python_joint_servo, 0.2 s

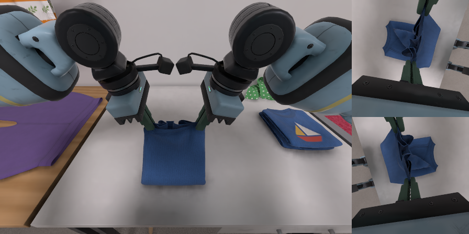R joints 126 29 -65 109 92 -98 -12, 492 -62 943, 15 25 -96, 99 1 15, 4. L joints 134 32 -75 109 97 -91 -12, 492 67 942, 14 -24 -96, -99 0 -15, 3. Torso joints 266. Base. Head 0 40. Camera 241 0 1176, 77 0 -64, 0 -100 0
right.servo_j([2.197, 0.498, -1.139, 1.896, 1.610, -1.709, -0.202])
right.gripper.move(0.004)
left.servo_j([2.335, 0.550, -1.311, 1.897, 1.701, -1.580, -0.212])
left.gripper.move(0.003)
torso.move(0.266)
base.move(0.000, 0.000, 0.000)
head.move(0.001, 0.698)

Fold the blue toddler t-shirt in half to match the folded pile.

right.servo_j([2.170, 0.472, -1.153, 1.773, 1.623, -1.714, -0.287])
right.gripper.move(0.002)
left.servo_j([2.299, 0.520, -1.322, 1.776, 1.721, -1.591, -0.295])
left.gripper.move(0.000)
head.move(0.002, 0.697)
